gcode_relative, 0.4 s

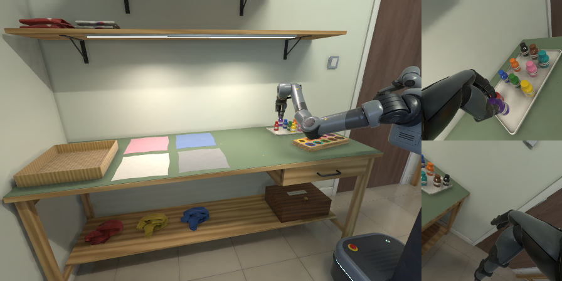R 521 -249 205, 0 0 -100, 100 0 0, 96, tips 17 -13 122, 29 106 123, 6 107 125, -18 107 121. L 683 350 131, 1 -2 -100, -94 35 -1, 14, tips 17 -31 123, 25 -61 124, 6 -63 124, -13 -41 58. Base. Camera -601 1061 489, 92 -16 -36, -17 -98 -2

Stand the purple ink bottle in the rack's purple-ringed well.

T2 G91 G1 X-37.5 Y-55.4 Z32.4 A0.2 B0.1 C-8.6 S0.6
T2 M100 (thumb) 0.0 -2.5 -0.5
T2 M100 (index) -1.0 1.9 -0.2
T2 M100 (middle) 0.0 2.2 -1.1
T2 M100 (ring) -0.2 -1.0 -0.8
